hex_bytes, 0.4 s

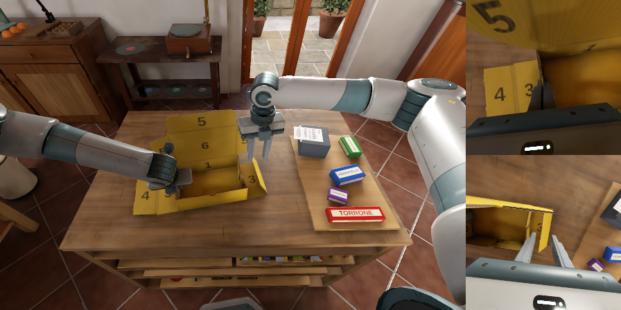R 84 551 473, 1 100 0, 98 -1 19, 40. L -202 668 425, -7 92 38, 98 0 18, 2. Base. Head -9 49. Camera 686, 0 75 66, 100 0 0

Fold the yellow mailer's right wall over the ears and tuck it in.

7FB74D8844FF7F77FDAFF8017FB802800800800FFA800800800800800
